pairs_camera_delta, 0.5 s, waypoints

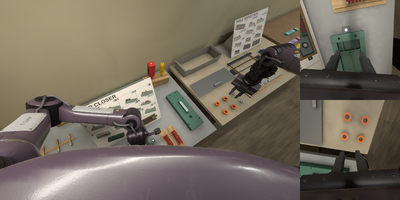R 489 -33 697, 0 49 87, 71 62 -35, 26. L -31 240 661, 10 47 87, 27 83 -48, 47. Base. Head 0 60. Camera 769, 0 -50 -87

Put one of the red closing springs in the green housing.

R: position x=+0 y=+0 z=+1 rotation rx=-0.1 ry=+0.0 rz=+0.0 | L: position x=+105 y=-21 z=-9 rotation rx=+1.4 ry=-1.5 rz=-10.7 grip=+40 | base forward=+0 left=+0 turn_left=+0.0 | head pan=+0.0 tilt=-0.1
